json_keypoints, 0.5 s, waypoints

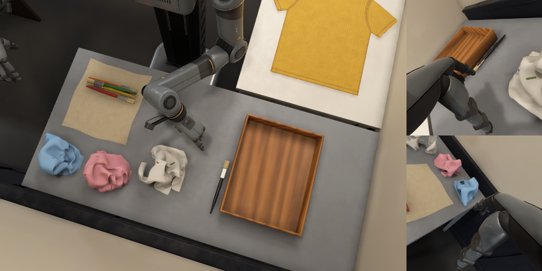R 407 -409 201, 0 0 -100, 91 42 0, 96, tips 17 -13 122, 29 106 123, 6 107 125, -18 107 121. L 456 239 109, 0 0 -100, -31 -95 0, 71, tips 17 13 122, 29 -105 124, 6 -44 75, -13 -40 66. Base. Camera 647 347 1165, -19 -6 -98, -30 95 0
{"right": {"points": [407.5, -409.4, 321.2, 354.4, -433.6, 201.4, 459.5, -384.6, 201.0], "thumb": [16.9, -12.7, 121.9], "index": [29.1, 106.0, 123.5], "middle": [5.6, 107.0, 124.6], "ring": [-18.0, 106.8, 121.1]}, "left": {"points": [455.6, 239.8, 229.2, 442.0, 196.1, 109.4, 469.8, 282.3, 109.1], "thumb": [16.5, 12.6, 121.9], "index": [29.0, -105.1, 123.8], "middle": [5.6, -43.9, 74.7], "ring": [-13.1, -40.5, 66.4]}, "base": [0.0, 0.0, 0.000]}

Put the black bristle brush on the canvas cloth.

{"right": {"points": [407.6, -409.4, 321.4, 354.4, -433.6, 201.6, 459.6, -384.5, 201.2]}, "left": {"points": [501.8, 312.5, 226.3, 501.5, 267.3, 106.3, 503.3, 358.0, 106.4], "thumb": [16.8, 12.2, 121.7], "index": [28.6, -105.1, 123.9], "middle": [5.6, -43.9, 74.2], "ring": [-13.2, -40.5, 66.5]}}
